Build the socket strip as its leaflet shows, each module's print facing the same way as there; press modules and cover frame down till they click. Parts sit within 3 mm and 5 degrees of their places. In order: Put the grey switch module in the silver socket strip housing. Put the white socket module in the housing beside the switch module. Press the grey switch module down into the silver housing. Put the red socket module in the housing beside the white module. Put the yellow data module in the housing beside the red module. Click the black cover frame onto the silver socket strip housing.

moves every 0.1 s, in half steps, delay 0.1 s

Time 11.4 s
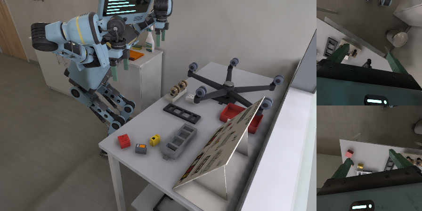C536 R461605461500600501528499596110e385564461 L509598559501600499528500596110e513567633

hold
L505500513
L516500531
L528500555
L535500574
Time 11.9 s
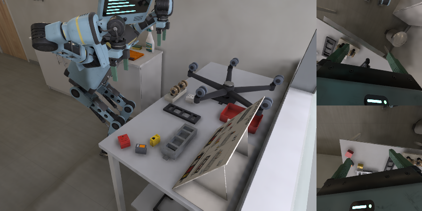C536 R461605461500600501528499596110e385564461 L513598565501600499528500596110e514568639

L538500577500500502500
L534500572e504510565
L527500557
L518500541502500500500
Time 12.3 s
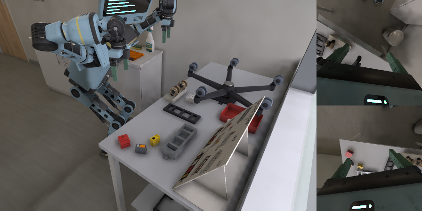C536 R461605461501600501528499596110e385564461 L520598581500600499528501596110e516571653

L512500522
L504500507
hold
hold
B501500499
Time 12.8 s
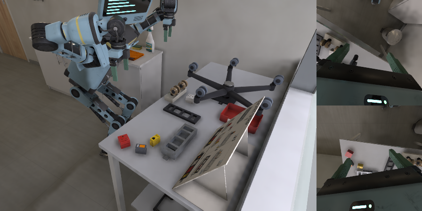C536 R461605461501600501528499596110e385564461 L521598584500600500528500596110e516571656

B508499493
B520496482
B533493470
B544491459
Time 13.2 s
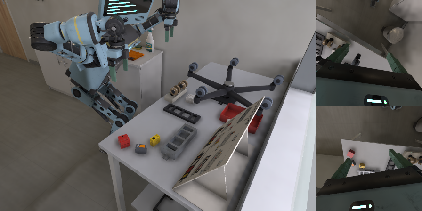C536 R461605455501600500533499594110e385564458 L527598574501600500533500594110e526571646

B552489452
B558487447
B560486445
B558487446
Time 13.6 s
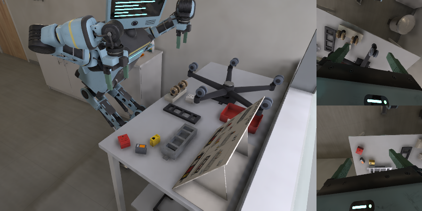C536 R461605432501600501549499587110e386564450 L548598537500600500549500587110e555571613

B554488450
B547490456
B537492465
B526494476
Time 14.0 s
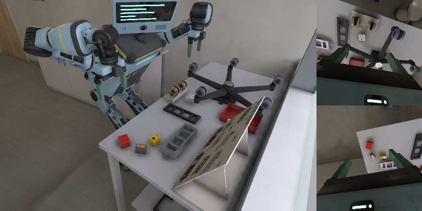C536 R458605416501600501560499580110e386564443 L558599510500600500560500580110e576571582

B513497488
hold
hold
hold
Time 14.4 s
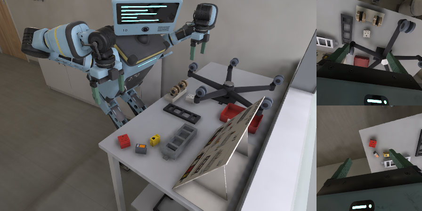C536 R457605415501600500561499579110e386564442 L557598508500600500561500579110e579571577

hold
hold
hold
hold
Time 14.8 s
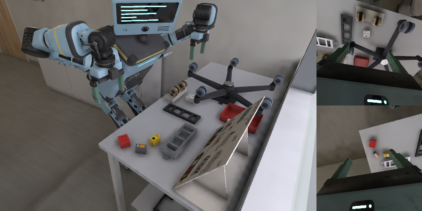C536 R457605415501600500561499579110e386564442 L558598508500600500561500579110e579571577

R513520495500514500460
R528544487500528500460
R542568479500542500463
R553584474500554500500
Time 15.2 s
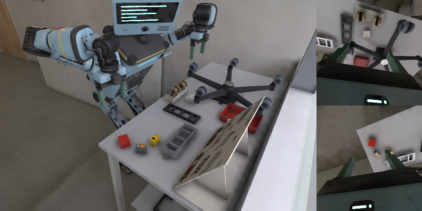C536 R463614412501600500575499566073e391562440 L558598508500600500561500579110e579571577

R559594473500560500500
R563598470498564499500
R565600469498566499500
R563598470500564498500e585508460
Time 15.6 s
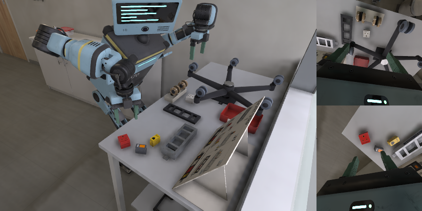C536 R476635406500600500597500523065e408559433 L558598508500600500561500579110e579571577

R557590473500558498500e575522461
R546580478498550499500e558534461
R530562486498534499500e536530470
R515542492500516498500
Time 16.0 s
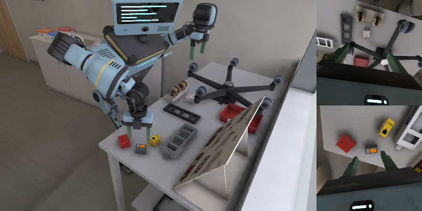C536 R486654401499600500599501486065e421565425 L558598508500600500561500579110e579571577

R506522499
hold
hold
hold
hold
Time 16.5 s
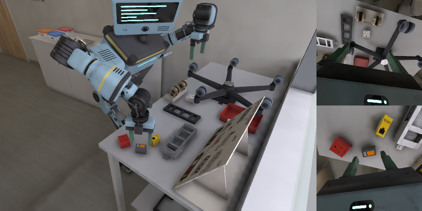C536 R487656401500600500599500485065e422566424 L558598508500600500561500579110e579571577

R500518500500504500500
R500536500500506500500
R500538500
R500532500
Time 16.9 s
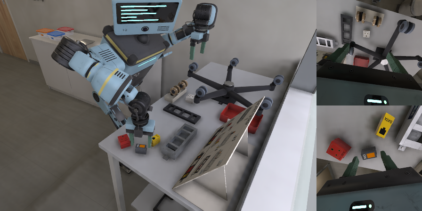C536 R487661401500600500598500482065e424568423 L558598508500600500561500579110e579571577

R498520500
R498510500
R500502500
hold
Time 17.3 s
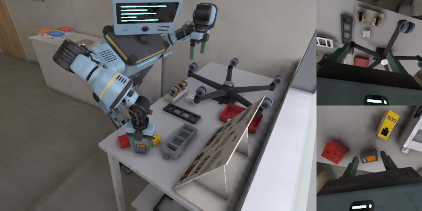C536 R487664401500600500598500482065e425569422 L558598508500600500561500579110e579571577

hold
R500500500500500500460
R500500500500500500460
R500500500500500500460
R500500500500500500460
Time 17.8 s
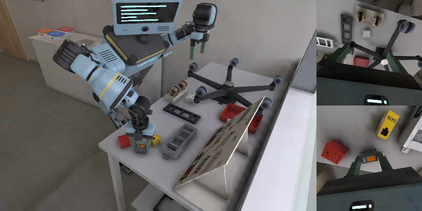C536 R487664401500600500598500482044e425569422 L558598508500600500561500579110e579571577

R500500500500500500490
R500500500500500500490
R500500500500500500490
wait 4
R500474500
R502446500
R511422501500506498500
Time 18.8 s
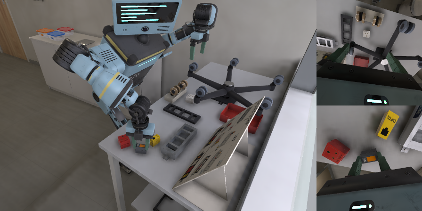C536 R487660401500600500598500482044e423567423 L558598508500600500561500579110e579571577

R524416504500516500500e495480514
R559438512500530500500e532492502
R592470520500544500500e568504493
R607490523500550500500e586516489
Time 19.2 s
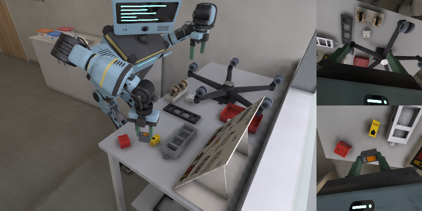C536 R496645403500600500594500466044e429565425 L557598508500600500561500579110e579571577

R607496525500550500500e586524489
R595498524500546498500e576528491
R579498519500538498500e563526495
R557498513500528498500e544524495
